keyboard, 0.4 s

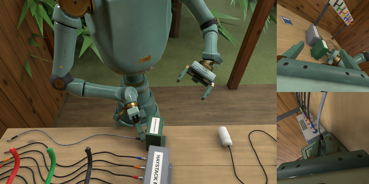R -12 647 423, 31 34 -89, 7 92 38, 16. L 194 500 557, -57 12 -81, -77 -41 48, 110. Base. Camera 694, -3 68 74, 100 5 0

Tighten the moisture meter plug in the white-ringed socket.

R> a1 r1 s1 i21 l4 x16
